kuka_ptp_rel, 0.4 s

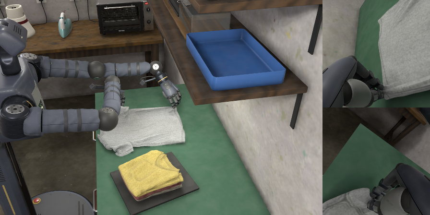R joints 79 0 -91 83 76 -54 4, 448 198 855, -1 -5 -100, 17 98 -6, 2, tips 15 34 125, 19 52 126, 4 51 126, -12 47 122, -28 49 109. L joints 70 14 -46 30 84 -63 -82, 758 159 842, 30 -1 -95, -24 97 -8, 0, tips 14 -40 125, 20 -53 126, 4 -47 125, -13 -47 122, -28 -49 109. Torso joints 634. Base. Camera 387 -1309 1856, 17 81 -56, 98 -22 -2

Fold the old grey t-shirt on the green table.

R: PTP_REL {A1 -0.09, A2 1.45, A3 0.37, A4 1.77, A5 -0.44, A6 0.60, A7 0.34}
R: GRIP(0.0)
L: PTP_REL {A1 0.17, A2 -0.25, A3 -0.22, A4 0.22, A5 -0.32, A6 -0.06, A7 0.37}
L: GRIP(0.2)
